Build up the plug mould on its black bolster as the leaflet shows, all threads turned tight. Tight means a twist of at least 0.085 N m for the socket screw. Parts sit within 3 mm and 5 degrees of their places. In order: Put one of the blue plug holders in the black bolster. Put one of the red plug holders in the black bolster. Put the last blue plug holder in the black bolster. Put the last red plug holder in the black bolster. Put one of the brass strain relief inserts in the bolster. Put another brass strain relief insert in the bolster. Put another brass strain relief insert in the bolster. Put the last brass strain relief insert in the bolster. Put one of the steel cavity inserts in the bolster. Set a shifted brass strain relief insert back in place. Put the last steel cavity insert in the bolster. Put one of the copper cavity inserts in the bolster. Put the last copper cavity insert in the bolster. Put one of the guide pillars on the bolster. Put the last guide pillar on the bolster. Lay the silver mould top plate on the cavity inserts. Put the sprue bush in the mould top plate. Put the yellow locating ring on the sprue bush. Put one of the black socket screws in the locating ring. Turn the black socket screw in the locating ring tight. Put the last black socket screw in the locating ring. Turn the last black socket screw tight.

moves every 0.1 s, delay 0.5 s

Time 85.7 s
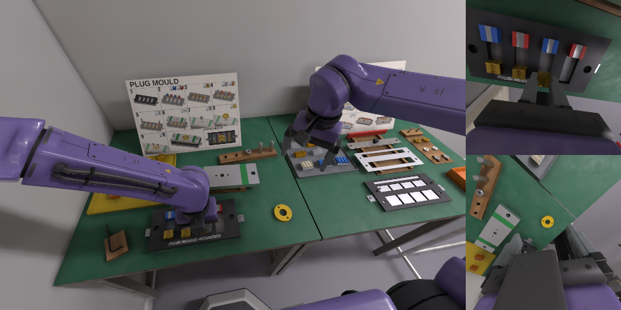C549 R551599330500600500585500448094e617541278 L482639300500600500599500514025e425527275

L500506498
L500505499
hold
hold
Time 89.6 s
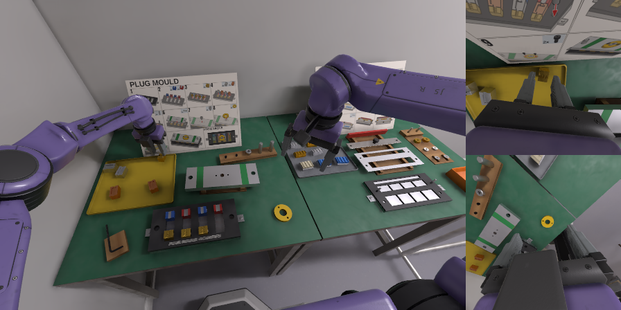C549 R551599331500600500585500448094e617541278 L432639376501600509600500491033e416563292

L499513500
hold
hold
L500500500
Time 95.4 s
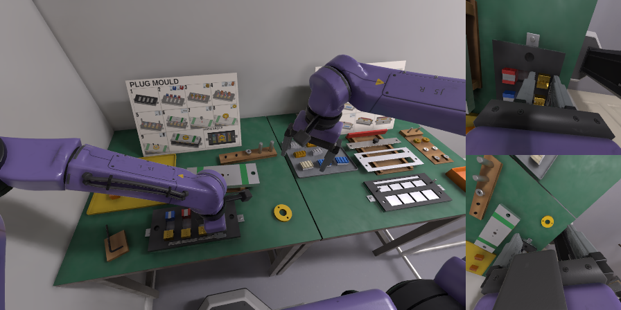C549 R551599330500600500585500448094e617541278 L494643302509600501514500401033e417548287

L493472505500490500500
L482475510500476501500
L472485516500463501500e486482483
L465494520500454501500e486484483
L463498522499451501500
L462499522499450501500
L462500522499450501500
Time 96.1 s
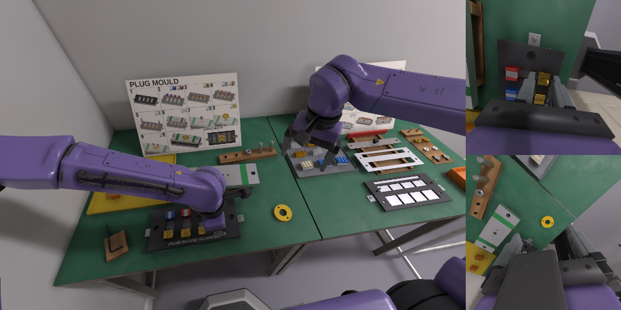C549 R551599330500600500585500448094e617541278 L493637302509600502518500402033e415544284

L462500521499450501500
L462500521499450501500
L462499521499450501500e498489489
L462499521499450501500
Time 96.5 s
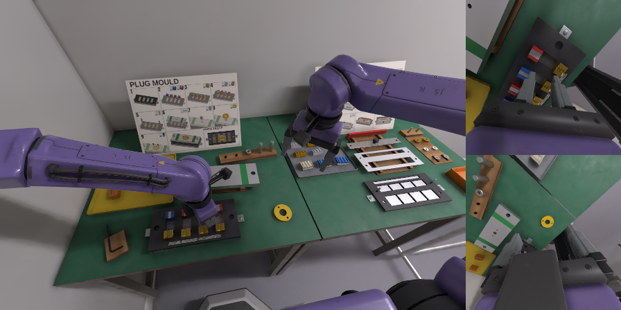C549 R551599330500600500585500448094e617541278 L483635309507600505563500422033e411539279

L462500521499451501500
L462500521500451501500
L462500521499451500500
L462499521500450500500
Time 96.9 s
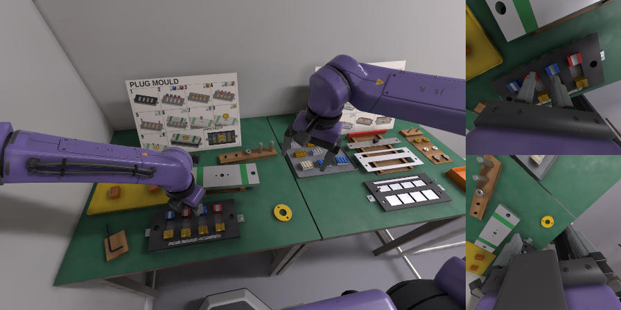C549 R551599330500600500585500448094e617541278 L471635316503600506594499467033e409534275

L462499521499450500500
L462500520499450500500
L463500520499450500500e504498501
L463500520500451500500
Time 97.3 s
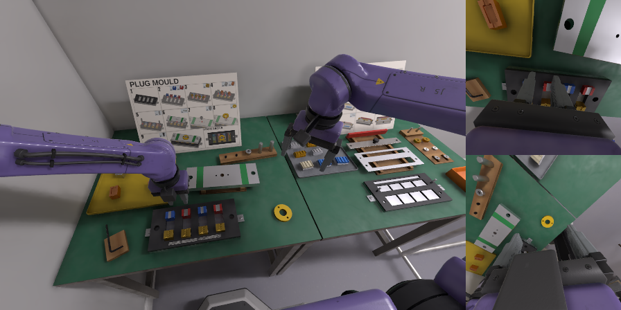C549 R551598330500600500585500448094e617541278 L459635323499600505598500521033e410531272

L463500521500451500500
L463500520500451499500
L463500521500450499500
L463500521500450499500
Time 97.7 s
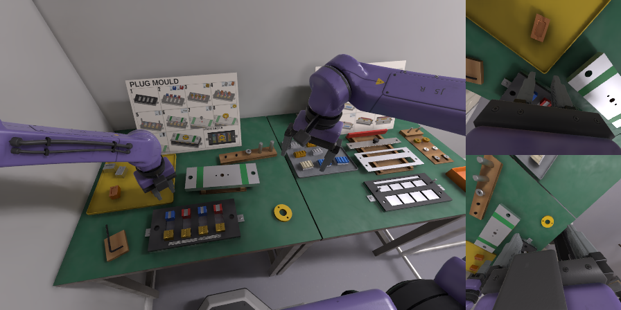C549 R551598330500600500585500448094e617541278 L447635329497600503571500570033e411529272

L463500521500450499500
L463500520500451499500
L464499520500451499500
L463499521501451500500
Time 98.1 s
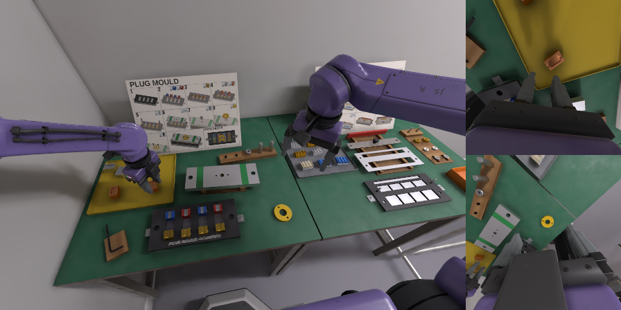C549 R551599330500600500585500448094e617541278 L435635336497600501524500597033e413530273

L464500521501450500500
L463500522501450500500
L463500521501450500500
L463500521501451500500
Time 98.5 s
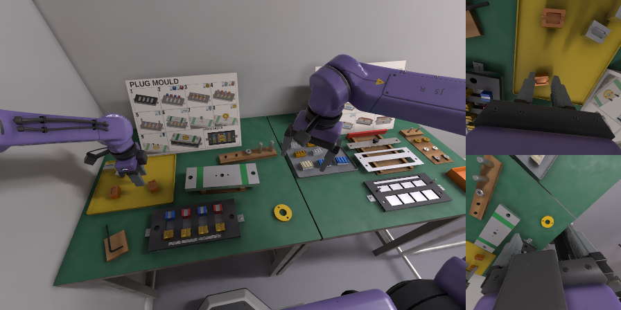C549 R551599330500600500585500448094e617541278 L423635343498600499469500595033e414532276

L464500521501451500500
L468504518501457500500
L476513514501467500500
L485518509501479500500
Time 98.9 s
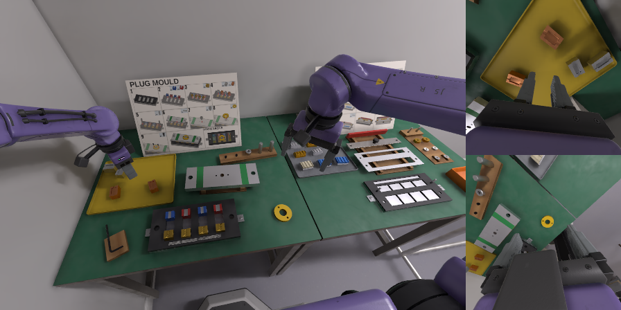C549 R551599330500600500585500448094e617541278 L411635350499600499423500564033e416536280

L492515504
hold
hold
hold
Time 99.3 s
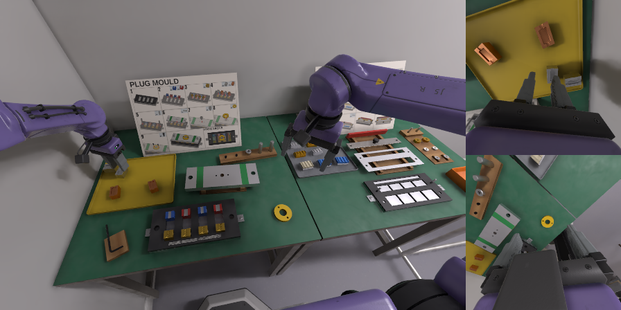C549 R551599330500600500585500448094e617541278 L401635356500600499401500517033e416543284

hold
L500505500495500500500
L500510501491500500500
L500517501491500500500
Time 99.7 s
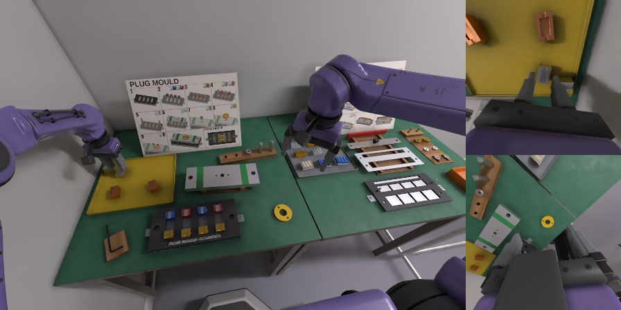C549 R551599330500600500585500448094e617541278 L398640358500600500400500504033e416546286

L500520501
L500516500
hold
hold
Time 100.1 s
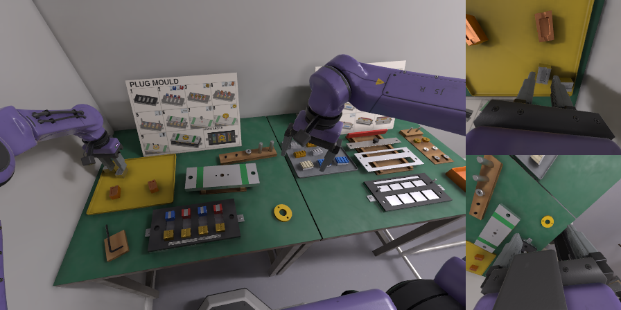C549 R551599331500600500585500448094e617541278 L397640358500600498400500504033e416548287

hold
hold
L500500500499500500467
hold
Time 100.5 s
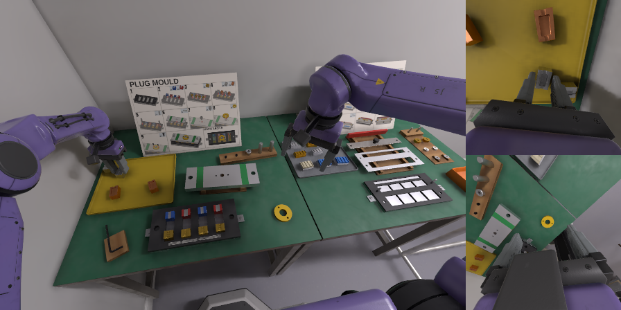C549 R551599330500600500585500448094e617541277 L398646358500600491400500504033e417554289

hold
hold
hold
hold
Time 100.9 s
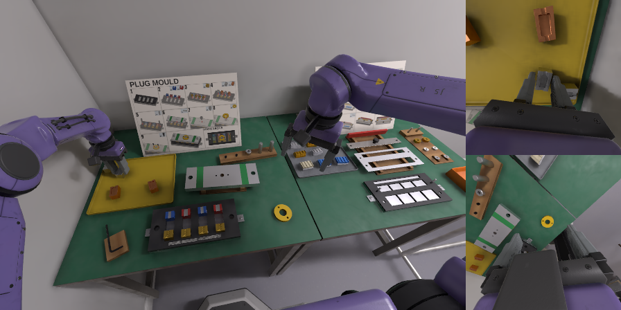C549 R551599330500600500585500448094e617541278 L398646358500600491400500504029e417554290

L500498500
L500487500
L502474498
L511464490501499500500
L524462478500498500500
L540472464500497500500
L552483453499496500500
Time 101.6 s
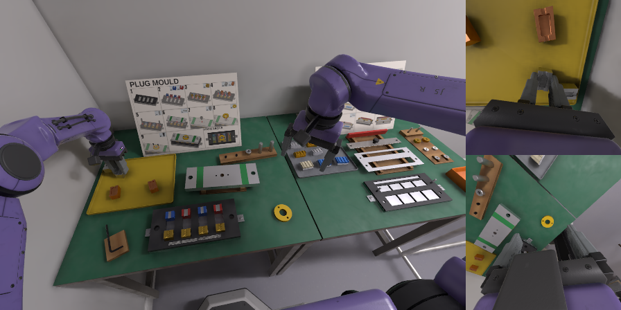C549 R551599330500600500585500448094e617541278 L398645358500600491400500504026e417555290

L559493446499495500500e524449470
L562498443499494500500e526455470
L563499442499494500500e528460471
L563499442499494500500e532465471
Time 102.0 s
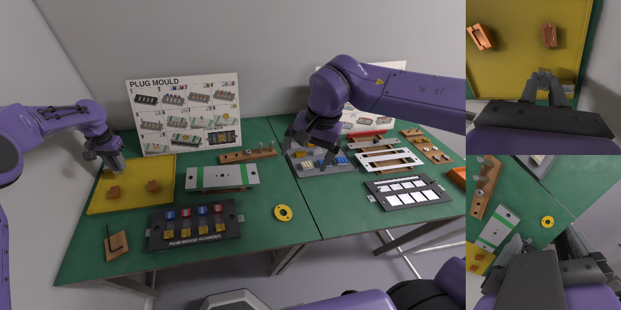C549 R551599330500600500585500448094e617541278 L403635353500600492400500502026e419541285

L563499443499494499500e534469472
L563500443499494499500e534473471
L561500444499494499500
L558500446500495500500
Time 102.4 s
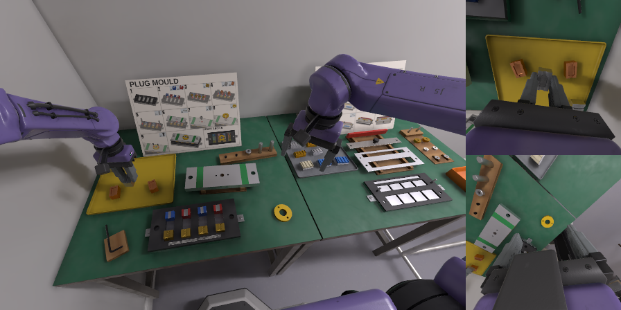C549 R551598330500600500585500448094e617541278 L422633336500600492400500496026e427526275

L549503454500496500500
L537505465499497500500
L522505479
L511503490499499499500
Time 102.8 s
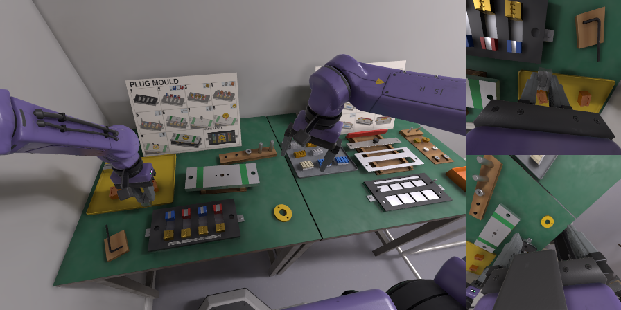C549 R551599330500600500585500448094e617541278 L442633318501600491401500490026e438516266

hold
hold
hold
hold
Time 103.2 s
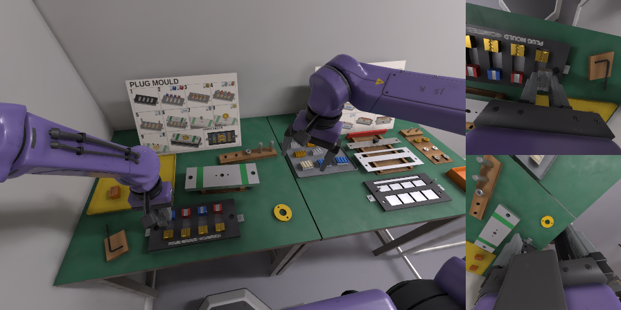C549 R551599331500600500585500448094e616541278 L455634305501600491401499486026e446513260

hold
L500500500
L500501500
L500503500
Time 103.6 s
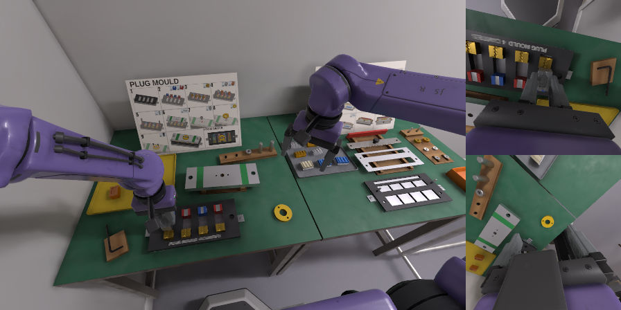C549 R551599330500600500585500448094e617541278 L456635304501600491401500486026e446513260

L500504500
L500506500
L500507500
L500507500
L500499500
hold
